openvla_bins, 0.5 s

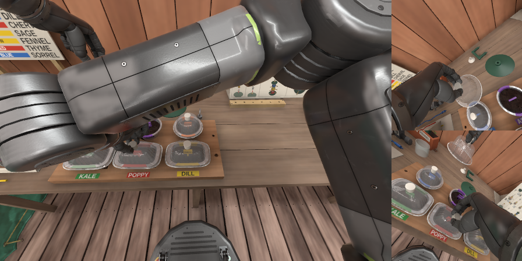R -168 39 340, -5 64 76, -6 -77 64, 8, tips 15 36 124, 23 57 125, 6 61 125, -11 43 56, -22 42 51. L -269 -176 359, -1 63 78, 3 78 -63, 10, tips 15 -34 124, 24 -59 125, 7 -59 125, -10 -43 56, -22 -42 51. Base. Camera 394, 1 -63 -77

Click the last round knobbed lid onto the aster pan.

128 128 127 128 128 128 0 128 128 128 128 128 128 128 128 128 128 128 128 128 128 128 129 128 127 128 128 128 0 128 128 128 128 128 128 128 128 128 128 128 128 128 128 128 128 128 128
